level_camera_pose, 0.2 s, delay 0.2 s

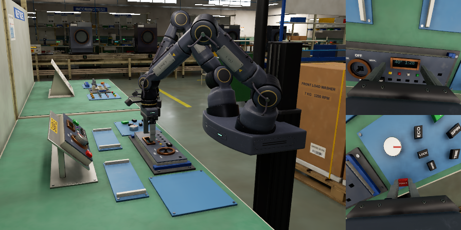R -100 437 1576, 0 100 0, 5 0 100, 25. L -97 413 1299, 0 100 0, -33 0 95, 97. Base. Camera 1302, 0 24 97, 100 -1 0
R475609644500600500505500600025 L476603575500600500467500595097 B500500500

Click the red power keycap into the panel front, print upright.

R483603618500600500496500600015 L485595553500600500467500594107
